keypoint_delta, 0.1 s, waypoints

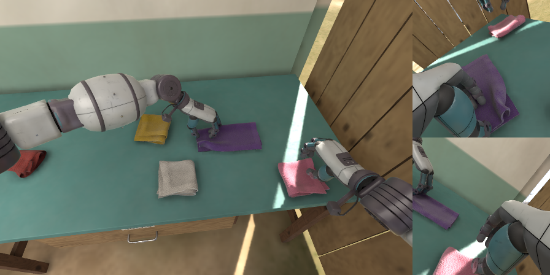R 321 543 330, -4 92 39, -10 -40 91, 33, tips 21 31 153, 30 85 154, 6 85 155. L -8 622 511, 3 100 0, -99 3 -10, 34, tips 21 -30 153, 30 -85 154, 6 -85 155. Base. Head -6 52. Camera 1451, 0 78 62, 100 0 0

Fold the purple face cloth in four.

R500501500498497505498500497t500499500i500500500m500500500 L500503500504500500496500500t500500500i500499500m500499499 B499500500 E504496
